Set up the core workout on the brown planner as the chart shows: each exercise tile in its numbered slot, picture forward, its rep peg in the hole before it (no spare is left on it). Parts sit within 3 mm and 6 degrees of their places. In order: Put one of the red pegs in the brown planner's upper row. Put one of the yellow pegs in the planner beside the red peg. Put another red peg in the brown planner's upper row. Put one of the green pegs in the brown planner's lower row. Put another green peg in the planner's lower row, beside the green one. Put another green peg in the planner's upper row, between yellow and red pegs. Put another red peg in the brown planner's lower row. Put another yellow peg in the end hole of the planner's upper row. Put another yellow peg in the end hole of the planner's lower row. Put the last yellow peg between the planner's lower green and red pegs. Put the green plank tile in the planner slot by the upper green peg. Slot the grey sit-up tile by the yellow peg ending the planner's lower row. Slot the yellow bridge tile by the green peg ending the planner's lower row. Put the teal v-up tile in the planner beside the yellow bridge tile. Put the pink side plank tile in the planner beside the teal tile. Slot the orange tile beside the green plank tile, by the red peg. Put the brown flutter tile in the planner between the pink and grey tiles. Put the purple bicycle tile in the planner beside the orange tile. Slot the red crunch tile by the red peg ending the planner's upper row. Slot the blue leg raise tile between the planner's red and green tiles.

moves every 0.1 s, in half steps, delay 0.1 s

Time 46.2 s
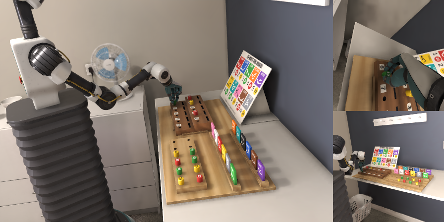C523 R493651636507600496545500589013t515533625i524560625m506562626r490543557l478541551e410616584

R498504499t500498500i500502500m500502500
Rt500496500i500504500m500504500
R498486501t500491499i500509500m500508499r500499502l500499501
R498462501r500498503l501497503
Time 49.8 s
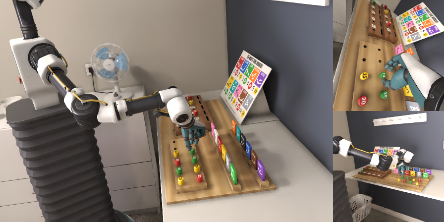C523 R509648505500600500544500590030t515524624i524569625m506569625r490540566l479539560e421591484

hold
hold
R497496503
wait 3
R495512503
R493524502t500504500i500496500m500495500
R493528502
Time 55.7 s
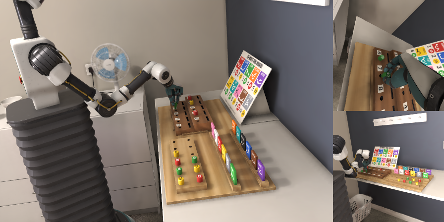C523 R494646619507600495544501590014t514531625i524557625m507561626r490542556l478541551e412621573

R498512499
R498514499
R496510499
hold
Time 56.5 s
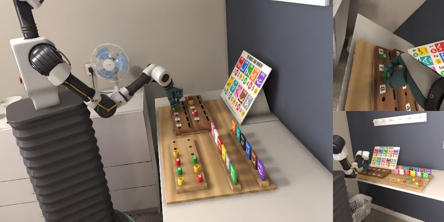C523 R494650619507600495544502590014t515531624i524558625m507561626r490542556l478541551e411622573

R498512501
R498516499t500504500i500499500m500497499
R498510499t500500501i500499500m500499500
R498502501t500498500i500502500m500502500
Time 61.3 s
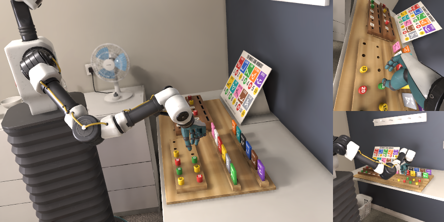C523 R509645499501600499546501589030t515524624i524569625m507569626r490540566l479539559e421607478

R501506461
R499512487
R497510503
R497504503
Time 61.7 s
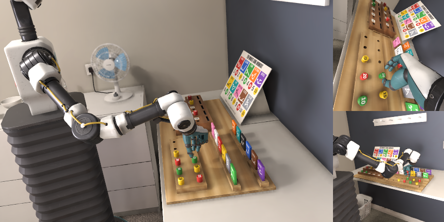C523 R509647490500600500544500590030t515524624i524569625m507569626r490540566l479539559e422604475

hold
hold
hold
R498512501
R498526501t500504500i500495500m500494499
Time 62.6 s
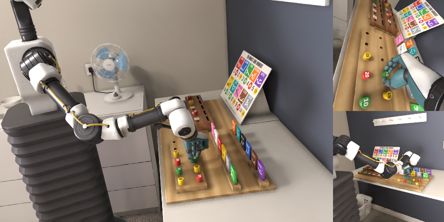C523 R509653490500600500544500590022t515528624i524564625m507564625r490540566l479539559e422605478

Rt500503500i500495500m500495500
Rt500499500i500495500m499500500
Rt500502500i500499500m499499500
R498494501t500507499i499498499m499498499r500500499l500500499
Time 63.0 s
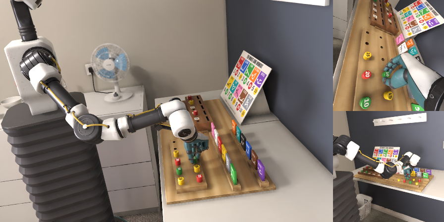C523 R509654490500600500544500590017t515529624i524560626m507560626r490540566l479539559e422606478

R498474501t501510497i499498498m500496498r500500497l500500497
R498446501t501507498m500497498
R498414501i499496499m500496498r500500497l501500497
R496396507r500500497l501501498
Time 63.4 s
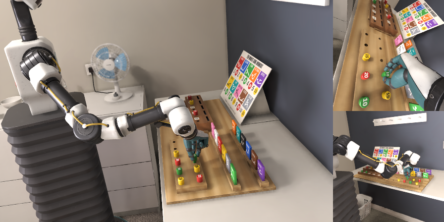C523 R509650490500600500544500590015t515531624i524560625m506560625r490540563l479539557e422604476

R498408537l501501498
R502434573m500497499r500500497l500500498
R506460604500500500500t500508498l500500498
R507476616r500501497l500500498
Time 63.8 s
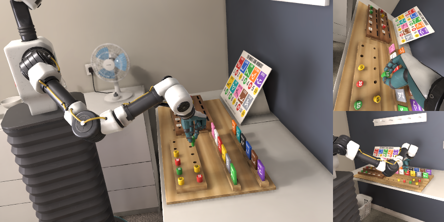C523 R509633497500600500544500590015t515530624i523560625m506560625r490540560l479540554e424602475

R507486623499500498500t500506499l500501498
R506490624
R505492622
R505494622r500501499l500501499
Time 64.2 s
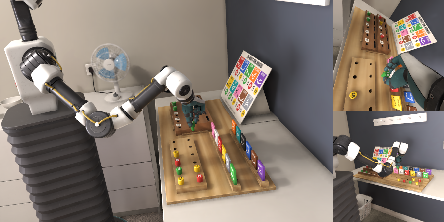C523 R512630521501600499544500590015t515530624i523560625m506560625r490541558l479540552e429609493

R505496622499500498500
R507496623
R505496624499500498500r499501499
R505496624499500498500t501507498
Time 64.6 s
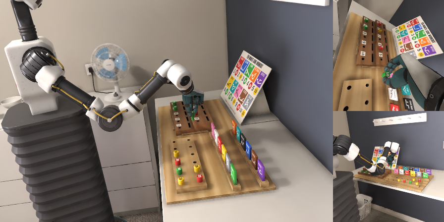C523 R514629545502600499545500590015t515530624i523560625m506560625r490542557l478541551e432612516

R506498620
R507498623499500498500
R506500620499500498500t501509497i499495498m500496498r500501500
R505504622t501510497m500495498
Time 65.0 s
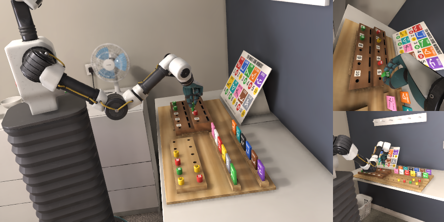C523 R516630570502600498545501590015t515530624i523560626m506560625r490542556l478541551e433609538

R506512620499500496500
R505518616
R502530590
R500536558
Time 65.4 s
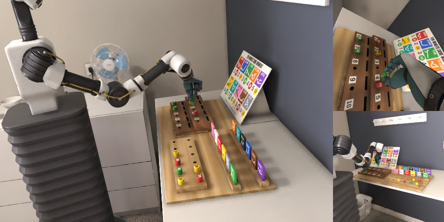C523 R517632594504600497544501590014t515531624i523560625m506560625r490543556l478541551e433601554

R501534527
R500522508
R498512499
R496506501
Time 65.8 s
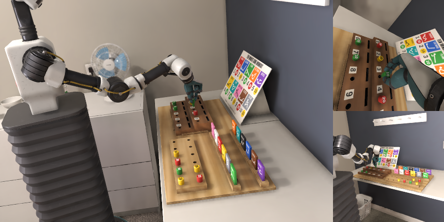C523 R518639602504600497544501590014t515531624i523560625m506560625r490543556l478541551e432599558

hold
hold
hold
hold
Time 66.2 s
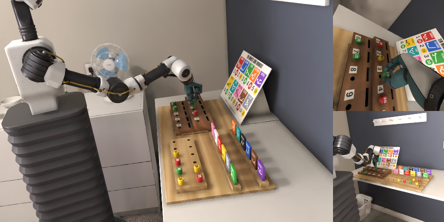C523 R518640602505600497544500590014t515531624i523560625m506560625r490543556l478541551e432599558

R500498500500500506500
R501500498501500511500
R501502498502500509500
R498508499
R498512501
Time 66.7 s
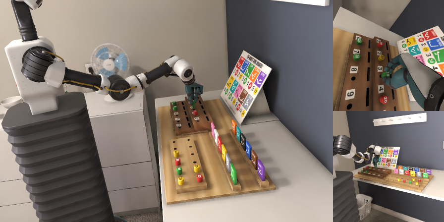C523 R518641602499600498544502590014t515531624i523560625m506560625r490543556l478541551e435596557

R496514501
R496510501
hold
hold
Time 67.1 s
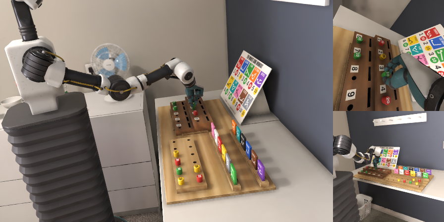C523 R518644602499600498544502590014t515531624i523560625m506560625r490543556l478541551e434597557

hold
R498506501
R498514501t500507498i500496499m500497499
R498514501t500502500i500499500m500499500
Rt500499500i500501500m500501500
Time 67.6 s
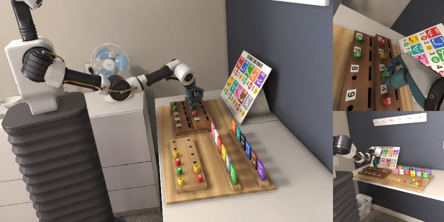C523 R518646602499600498544502590014t515531624i524560625m506560625r490543556l478541551e435597557

Rt500497500i499503500m500503500
R496494501t500495500i500505500m500505500
R496476501t500493500i500509500m500509500r500499502l500500503
R495454496t500497500i500507500m500507500r500498506l500499503
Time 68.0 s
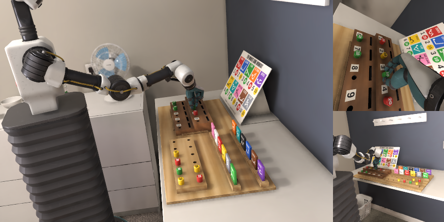C523 R518647602499600498544502590020t515528624i523563625m506563625r490543556l478541551e435597557

R491432474i500504500m500504500r500499505l501498506
R484428446l501499503
R478442415r500500502l500500503
R475460395r500500502l500500502
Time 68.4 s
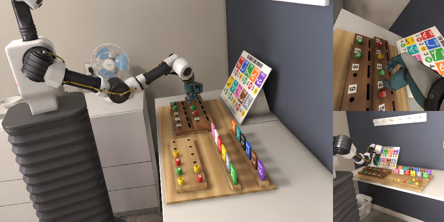C523 R517636597500600498544502590030t515524624i524569625m506570625r490541562l479540556e433600555

R472480386r500500502
R472490386r500500502
R472496386l501500501
R473496382500500500500
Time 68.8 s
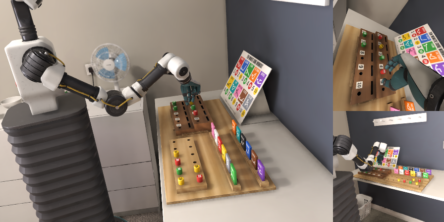C523 R512631575500600498544501590030t515524624i524569625m506570625r490541564l478540558e431610541

R472498384r500499501
R472498384l500499501
R472498384501500502500r500499501
R472496386
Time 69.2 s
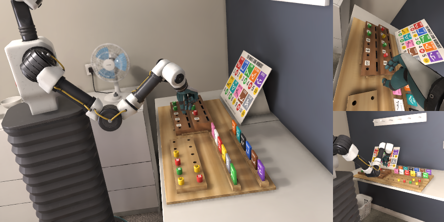C523 R507631551500600498545501590030t515524624i524569625m506570625r490541565l479539559e428617520

R472496386
R472496384500500500500
R472500386
R472504386
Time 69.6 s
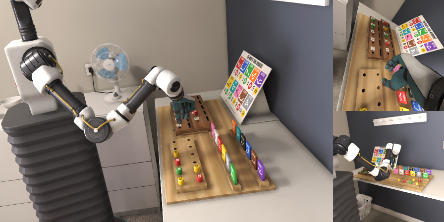C523 R502631528500600499545501590030t515524624i524569625m506570625r490540566l478539560e422615492

R472510386
R473516389
R474530395
R477542404
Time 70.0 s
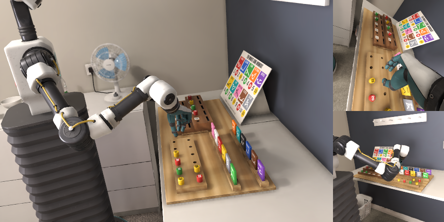C523 R496633504500600499544501590030t515524624i524569625m506570625r490540566l478539560e412601464

R484552433
R491552464
R497542489
R498526499500500500500
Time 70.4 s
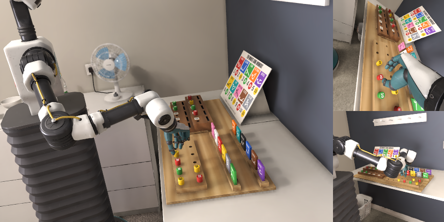C523 R493643490500600500545501590030t515524624i524569625m506570625r490540566l478539560e406593455

R499512502
hold
R499498502
hold
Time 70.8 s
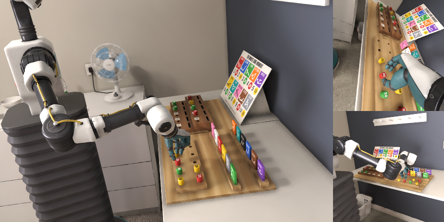C523 R493647489500600500545500590030t515524624i524569625m506570625r490540566l478539560e405596456

hold
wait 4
R499514504
R501530504501500498500t500504500i500495500m500495500
R499534504
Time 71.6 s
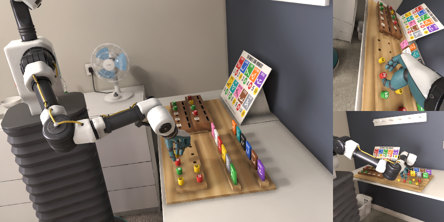C523 R493649489500600500545500589030t515525624i524569625m506569625r490540566l478539560e406597457

R499522502i500495500m500495500
R498510501t500503501i500495500m500495500
R499502502i500495500m500495500
Rt500504500i500495500m500495500
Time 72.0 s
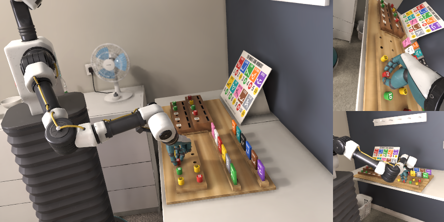C523 R493654490500600500545500589019t515529624i524562626m506563625r490540566l478539560e405600460

Rt500506500i500494500m500495500
Rt500502500i500498500m500499500
R498494501t500506498i499498499m500498498l500501499
R498478501t501511496i499497498m500496497r500500497l501501498
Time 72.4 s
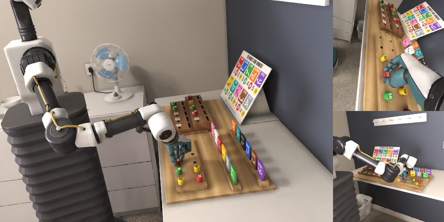C523 R493654490501600500545500590016t515529625i524559626m506560626r490540566l478539560e405601460

R499454502t501514496i499495498m500494497l501500497
R499426504t501512497i499494498r500500497l501501497
R499414512r500500497
R500428544r500500497l501500498
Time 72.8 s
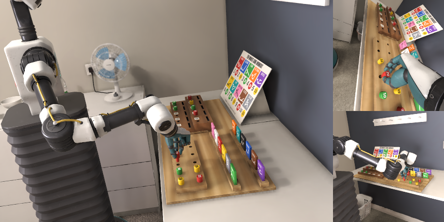C523 R493644490501600500545500590014t515531624i524559625m507560625r490540563l479540556e405595456

R501454579r500500497l500500498
R501474606
R503484613498500499500r500501497l500500498
R505490616
